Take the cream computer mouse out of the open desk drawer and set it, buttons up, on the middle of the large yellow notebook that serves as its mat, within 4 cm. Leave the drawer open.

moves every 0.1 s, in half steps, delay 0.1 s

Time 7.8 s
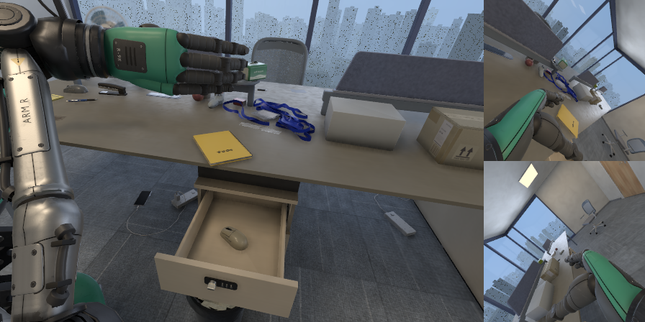C532 R492513348558510581581499442096t515488623i521606624m504606625r487607622l472604602e473558263 L385542449588512453455488412096t515512623i521394624m504394625r487393622l472396602e320613421

hold
R513502512494498501500t500506501i500494501m500494500r500494500l500496502
R532508531486494499500t500511501i500489501m500488500r500488500l500491504
R544520548475490497500t500508501i500493501m500489500
R549536556468486496500t500506500i500495500m500495500r500495500
R543550554465486497500t500505501r500498500l500499501
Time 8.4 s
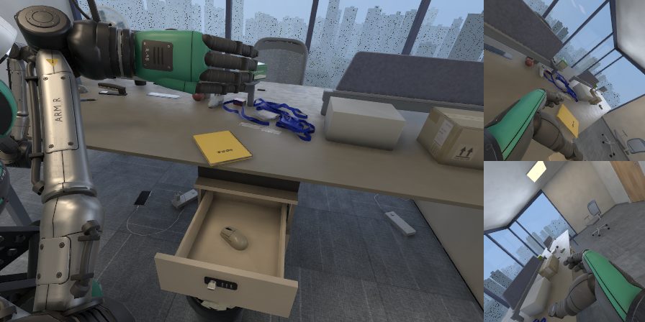C532 R498516355554519582584491446083t515498624i521596626m504595625r487595622l472596606e474559265 L385542449588512453455487412096t515512623i521394624m504394625r487393622l472396602e320613421

R533560546464486498500t500512501i500493500m500498500e500508500
R523568539464484498500t500502500i500499500m500499500e496506492
R517572535465484497500t500497499i500501500e495510489
R510578530465484497500t500494499e495512494
R508582526464484496500e495512494
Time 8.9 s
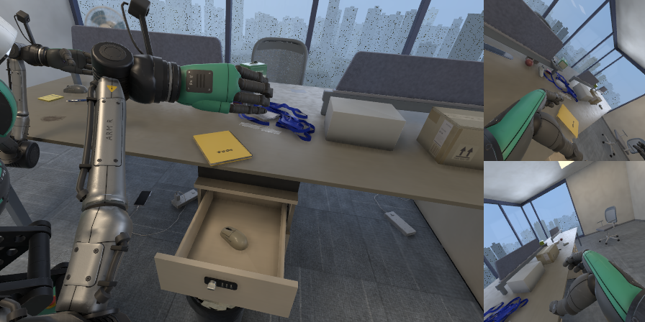C532 R505534366544544578590474464076t515502625i521593626m504594625r488594622l472596607e474562265 L385542449587512453455488412096t515512623i521394624m504394625r487393622l472396602e320613421

R505582524464484496500e495510496
R501586523464486498500e498512499
R497586520465486497500e497512500
R496588519465484497500e499514502
R496590519465484497500e499514504
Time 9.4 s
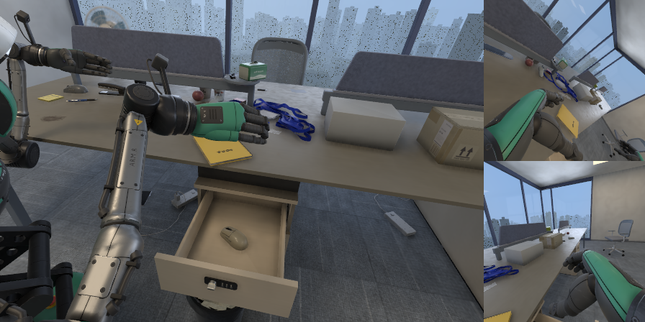C532 R506558372536567565592463487078t515500624i521593626m504594625r488594622l472596607e473565264 L385542449588512453455488412096t515512623i521394624m504394625r487393622l472396602e320613421

R496592519464484498500
R494590518464484496500
R491594518464484496500
R491594518465486497500
R491596518465486497500e505518526
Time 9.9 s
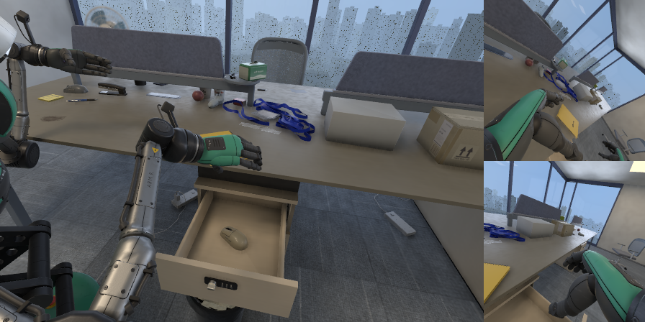C532 R504583376531584545591460514078t515500624i521593626m504594625r488594622l472596607e473570267 L385542449588512453455488412096t515512623i521394624m504394625r487393622l472396602e320613421

R490596520465484497500e506516529
R491596523464484496500e505520534
R491598523464486496500e505526541
R489600525464486496500e504528545
R490602527465484497500e501528550
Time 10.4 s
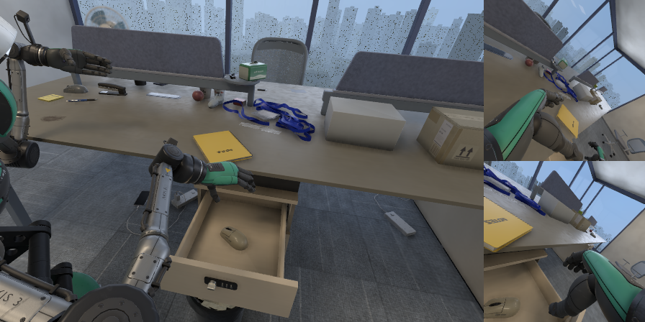C532 R502613382530594516585466540078t515500624i521593626m504594625r488594622l472596607e475577278 L385542449588512453455487412096t515512623i521394624m504394625r487393622l472396602e320614421

R492600531466484495500e499526556
R491600533465486494500e497528562
R490602537464486496500e494530570
R492602541465484497500e489530576
R491602546466484495500e484528583
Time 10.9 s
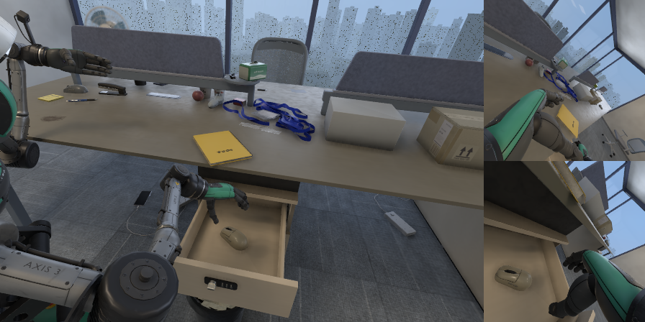C532 R500637389532594492578478559078t515500624i521593626m504594625r488594622l472596607e474583292 L385542449588512453455487412096t515512623i521394624m504394625r487393622l472396602e320613421

R492594548468486494500
R493584550469488495500
R494570545475488497500
R496554539481490496500
R497534528490494497500
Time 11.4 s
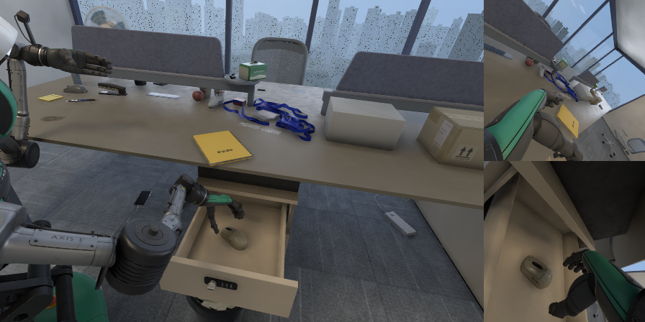C532 R499661401539587469569495572078t515500624i521593626m504594625r488594622l472596607e465591317 L385542449588512453455487412096t515512623i521394624m504394625r487393622l472396602e320613421

R498514513496498499500
hold
hold
hold
R502500501
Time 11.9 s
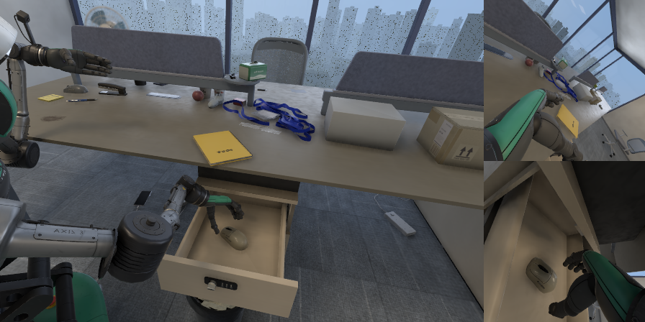C532 R499663403540586468568496573078t515500624i521593626m504594625r488594622l472596607e464592320 L385542449588512453455488412096t515512623i521394624m504394625r487393622l472396602e320613421

R514514508500498500500
R525530516500496500500
R528548513500494500500
R522558504
R516558495e479514519
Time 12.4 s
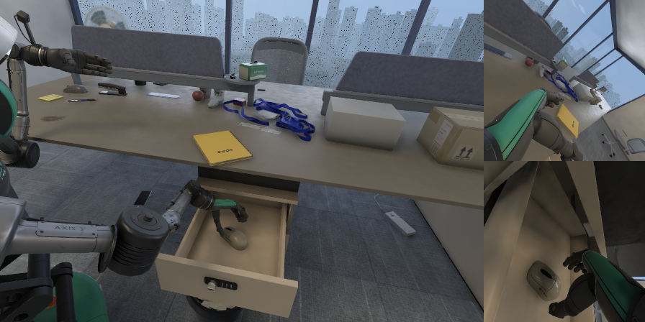C532 R503670405540586469566496575078t515500624i521593626m504594625r488594622l472596607e461593324 L385542449588512453455487412096t515512623i521394624m504394625r487393622l472396602e320613421

R510550493
R508538493
R505528494
hold
hold
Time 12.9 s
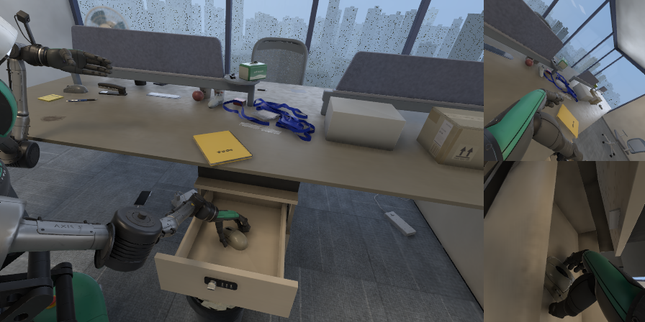C532 R506681404541586469566496575078t514500624i521593626m504594625r488594622l472595607e455597328 L385542449588512453455487412096t515512623i521394624m504394625r487393622l472396602e320613421

R500502500
Rt501506500i500495500m500494500r500495500l501497501
Rt501512500i500490500m500489500r500489500l501492502
Rt501513500i500489500m500488500r500488500l500491502
Rt501513500i500489500m500488500r500488500l500489501
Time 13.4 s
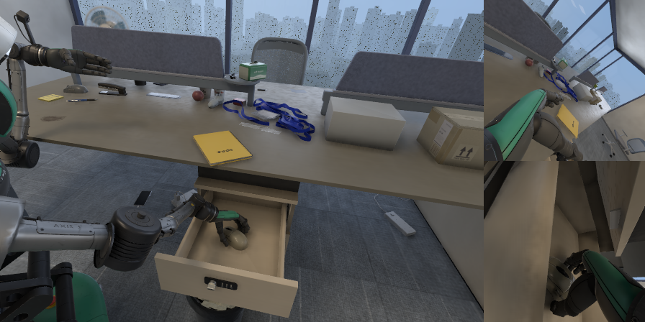C532 R506681404541586469566496575065t514507624i520588626m504586625r488586622l473589609e455597328 L384542449588512453455488412096t515512623i521394624m504394625r487393622l472396602e320613421

R500502497t501512500i501489500m500488500r500488500l500487500
Rt501499500i501489500m500500499r500489500l500488500
Rt501504500i501499500m500499499r500499500l500499500
Rt501515499i500496500m500497499r500503500l500503500
Rt502525497i500493499m500494499r500504500
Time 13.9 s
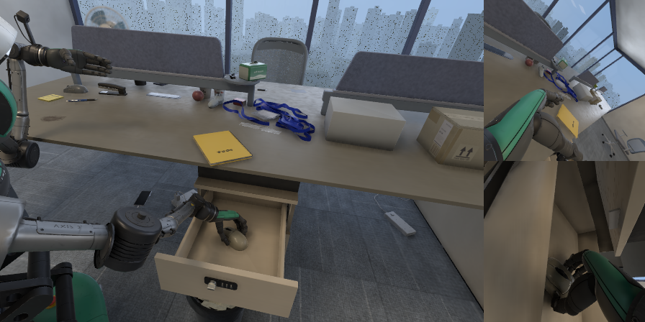C532 R506681404541586470566495575055t515511624i521581626m504580625r487576622l472578609e455597328 L384542449587512453455488412096t515512623i521394624m504394625r487393622l472396602e320613421

Rt502525496i500491499r500500499
Rt502525496i500487499m500491499r500496499l500499500
R501500498r500497499l500498500
R500496500i500487498m501490498r500498500
R500492500
